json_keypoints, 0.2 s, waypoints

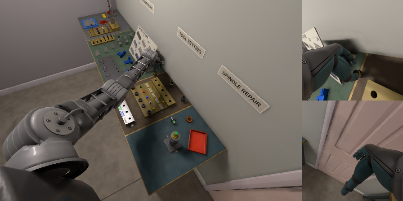R 344 -400 484, 0 0 -100, 100 0 0, 96, tips 15 -12 123, 21 106 124, 4 106 125, -13 107 122. L 567 728 68, 0 0 -100, -67 -75 0, 30, tips 15 -25 125, 24 -69 126, 6 -69 125, -10 -41 66. Base. Head 63 56. Camera 192 64 785, 25 50 -83, 89 -45 0
{"right": {"points": [344.5, -400.4, 604.4, 286.5, -400.3, 484.5, 402.5, -400.3, 484.4], "thumb": [15.0, -12.0, 123.1], "index": [21.1, 105.6, 124.2], "middle": [3.9, 106.3, 125.3], "ring": [-12.5, 106.7, 121.6]}, "left": {"points": [566.7, 728.4, 188.4, 550.2, 709.2, 68.4, 583.4, 746.4, 68.3], "thumb": [15.3, -24.5, 124.5], "index": [24.0, -69.3, 125.9], "middle": [6.2, -69.4, 125.3], "ring": [-10.3, -40.7, 65.6]}, "base": [0.0, 0.0, 0.000], "head": [1.104, 0.976]}

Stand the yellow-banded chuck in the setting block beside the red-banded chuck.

{"right": {"points": [344.6, -400.4, 604.7, 286.5, -400.4, 484.8, 402.5, -400.3, 484.6]}, "left": {"points": [559.0, 726.6, 178.4, 542.5, 707.3, 58.4, 575.9, 744.8, 58.3], "thumb": [15.4, -24.6, 124.5], "index": [23.2, -69.9, 125.8], "middle": [6.2, -69.1, 124.5], "ring": [-10.4, -40.7, 65.7]}}
